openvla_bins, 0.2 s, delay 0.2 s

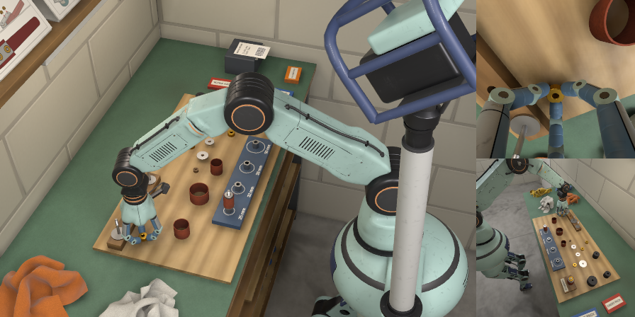R -251 202 1582, 1 72 69, 25 67 -70, 18, tips 0 -17 145, 15 8 145, -14 9 145. Base. Camera 1268, 0 -72 -69

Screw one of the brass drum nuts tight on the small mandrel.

157 108 121 128 111 110 6 128 128 128 128 128 128 128 128 128 128 128 128
